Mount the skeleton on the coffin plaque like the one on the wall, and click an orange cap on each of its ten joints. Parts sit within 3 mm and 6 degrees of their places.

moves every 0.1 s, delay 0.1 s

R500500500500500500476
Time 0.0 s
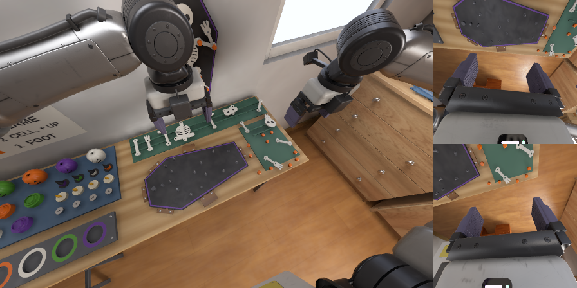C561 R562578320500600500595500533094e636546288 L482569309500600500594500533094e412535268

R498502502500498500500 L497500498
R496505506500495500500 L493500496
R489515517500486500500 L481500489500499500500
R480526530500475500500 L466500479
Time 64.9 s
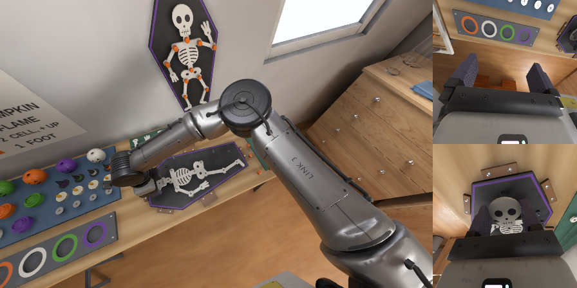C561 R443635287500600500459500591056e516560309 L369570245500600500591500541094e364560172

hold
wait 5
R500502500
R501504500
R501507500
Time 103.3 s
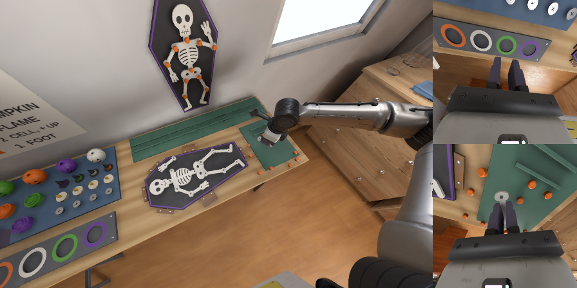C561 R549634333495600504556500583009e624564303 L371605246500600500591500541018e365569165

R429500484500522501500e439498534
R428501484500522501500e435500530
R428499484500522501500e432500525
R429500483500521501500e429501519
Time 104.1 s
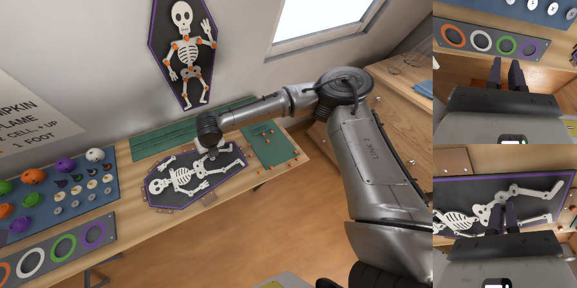C561 R486632318498600506595500531009e561564323 L371604246500600500591500541018e365569165

R437501485501519500500
R445500487500516500500
R458500490500513501500
R471501494500509501500
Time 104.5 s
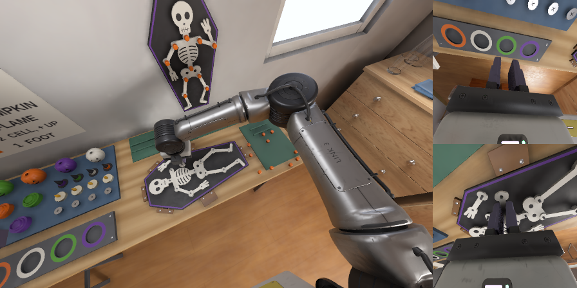C561 R464632312500600507600499509009e542565320 L371604246500600500591500541018e365569165

R484503497501505500500
R493504499500503500500
R498504500
hold
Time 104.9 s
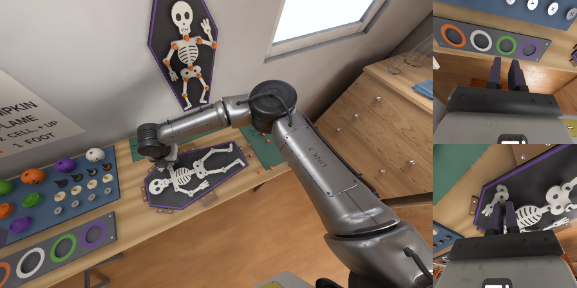C561 R455633310500600507600500499009e533567318 L371604246500600500591500541018e365569165

R500501500
hold
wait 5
R501502500501500501500
R501504500502500502500
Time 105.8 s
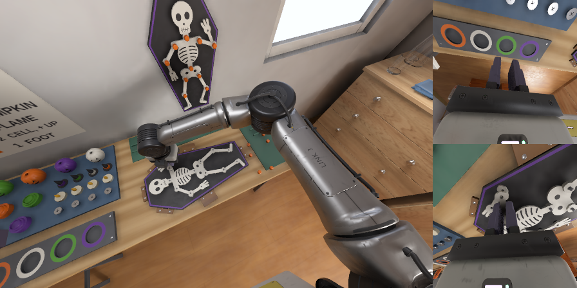C561 R455634310500600507600500499009e533568318 L371604246500600500591500541018e365569165

R501507499502500501500
R500508499
R500508500
R500508501
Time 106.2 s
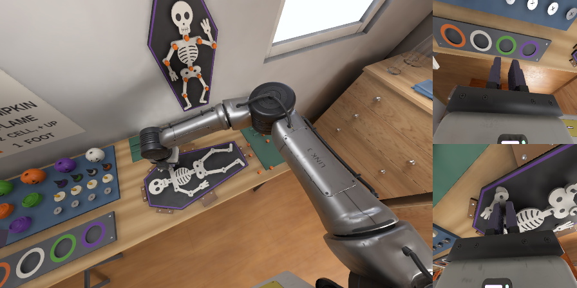C561 R455636310499600509600501499009e533569318 L371604246500600500591500541018e365569165

R500507500
R500506500
hold
hold
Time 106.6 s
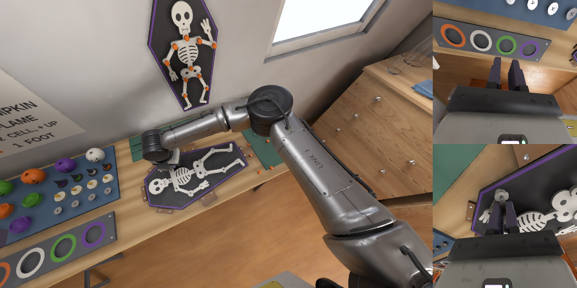C561 R455639310499600509600501499009e533571318 L371604246500600500591500541018e365569165

R500502500501500501510
R500502500501500501507
hold
hold
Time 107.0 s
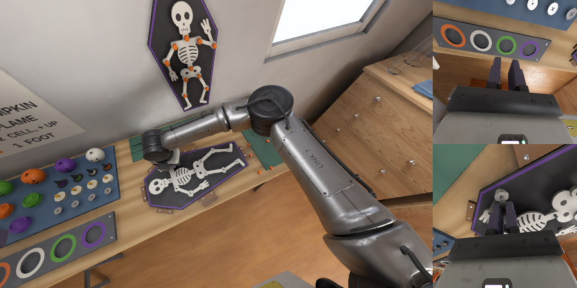C561 R455639310498600509600502499009e533571318 L371604246500600500591500541018e365569165

hold
hold
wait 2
R500496500
R501491500
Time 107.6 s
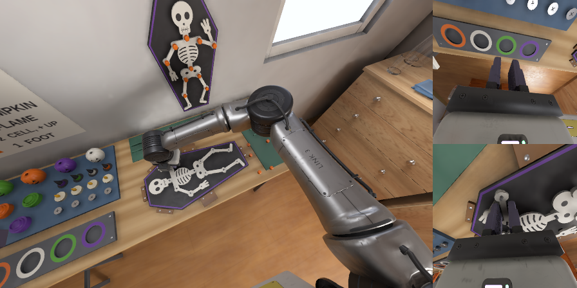C561 R455640310498600510600502499016e533571318 L371604246500600500591500541018e365569165

R506485500
R514482499499500499528
R532486498
R550493496498500500500e544488511
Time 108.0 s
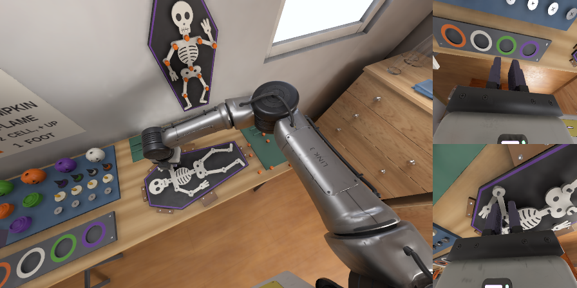C561 R459633310499600509600501499016e540567320 L371604246500600500591500541018e365569165

R564498495498500500500
R570500494498500499500
R571501494498500499500
R571500494497500499500e570495499
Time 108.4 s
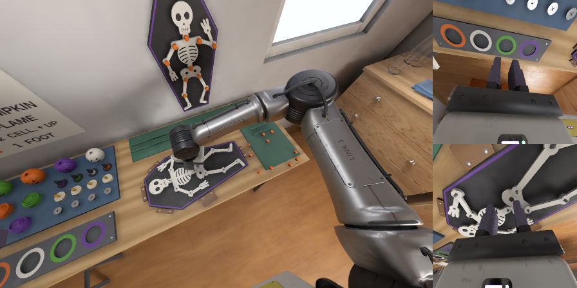C561 R481632308499600507600501499037e558564323 L371604246500600500591500541018e365569165

R571500494497500499500e569496493
R572501494497500499500e571498487
R571501493e572501481
R570500493498500499500e572500475
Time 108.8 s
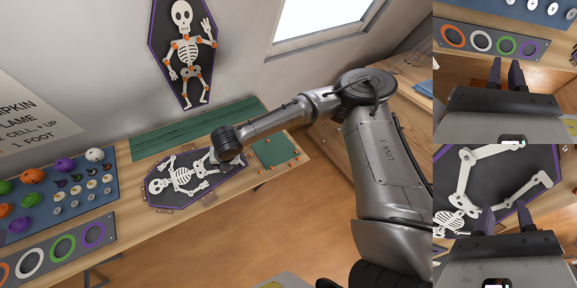C561 R510632306499600504600501499044e587562321 L371603246500600500591500541018e365569165

R563500494498500499500e567502471
R554501495497500499500e558503470
R541503497e541503475
R529505498
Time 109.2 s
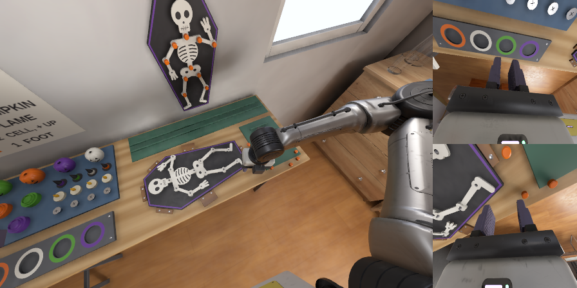C561 R536631303500600501600500499044e614562310 L371603246500600500591500541018e365569165

R516509499
R507512499
R502509500
R501506500
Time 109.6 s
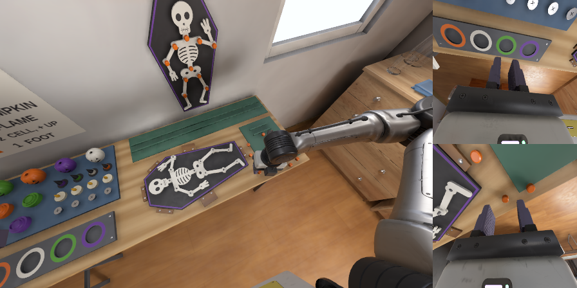C561 R544636303500600500600500499044e622565305 L371604246500600500591500541018e365569165

hold
hold
hold
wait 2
R500504501500500500480
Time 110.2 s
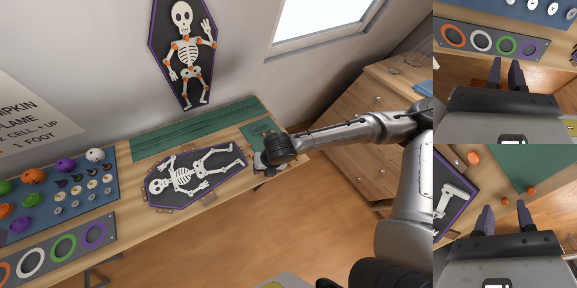C561 R545637303500600500600500499044e622566305 L371604246500600500591500541018e365569165

R500508501
R499512501
R499512500
R500511500
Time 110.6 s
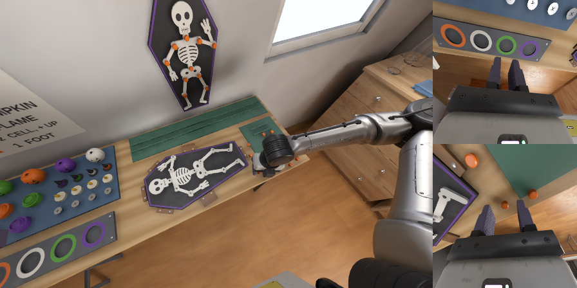C561 R544641303500600500600500499041e622567305 L371604246500600500591500541018e365569165

R500509500
R500507500
R500504500
hold
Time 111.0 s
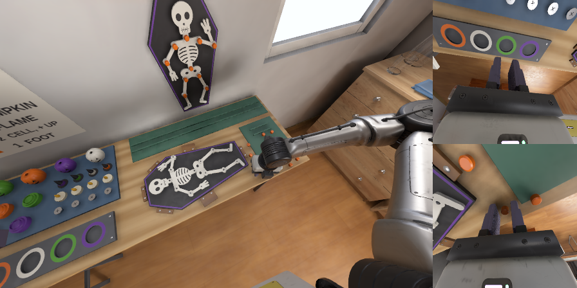C561 R545644303500600500600500499024e621570306 L371604246500600500591500541018e365569165

hold
R500500500500500500476
hold
hold
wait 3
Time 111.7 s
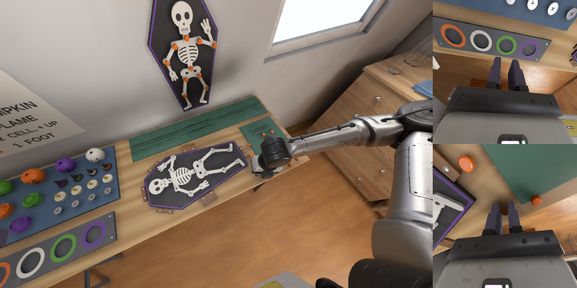C561 R545644303500600500600500499014e621570306 L371604246500600500591500541018e365569165

hold
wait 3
R500496500
R499490500
R495480501
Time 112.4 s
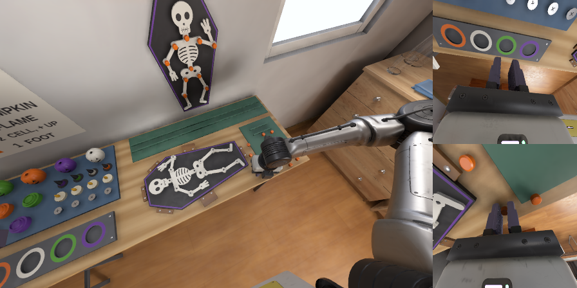C561 R544643303500600500600500499013e621570306 L371604246500600500591500541018e365569165

R488472502e490482506
R470474506
R451482509
R436492511
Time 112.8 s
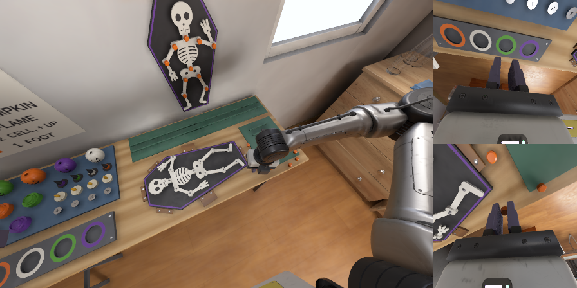C561 R536634305500600500600500499013e616564309 L371604246500600500591500541018e364569165

R430497511
R429500511e428499524
R429501512e429499517 Le500501500
R429500512e432502511
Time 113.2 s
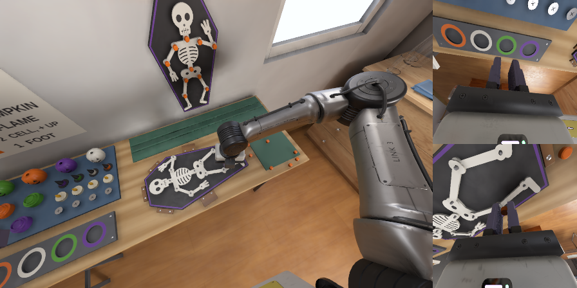C561 R508633309501600500600499499013e588564321 L371605246500600500591500542018e365570165

R429501512e431505505
R430500512
R431501512
R437499511
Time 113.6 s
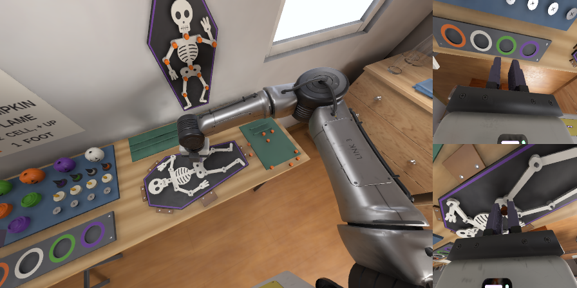C561 R479631314501600500600499499013e560563323 L371603246500600500591500541018e365569166

R446500510
R459501508e463505491
R472502506e473501492
R484502504e484501495
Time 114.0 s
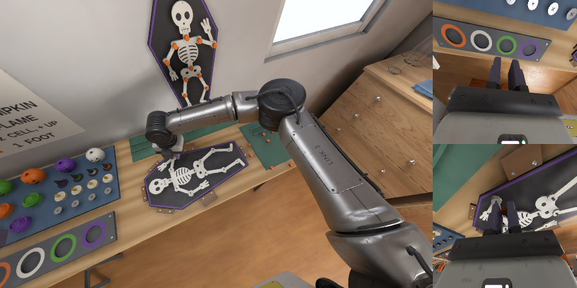C561 R458633317500600500600500499013e539568320 L371604246500600500591500541018e365570165

R493504503
R499502502
R500503501
hold
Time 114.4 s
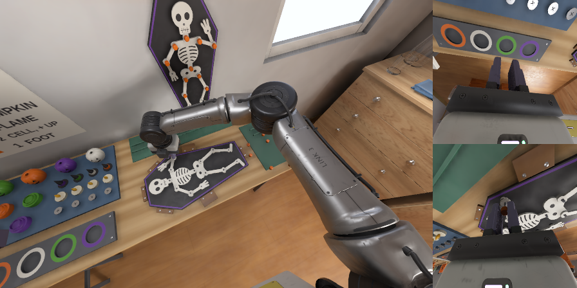C561 R455633318500600500600500499013e534568318 L371604246500600500591500541018e365569165

hold
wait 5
R501502500
R501504500500500501500
R501506499
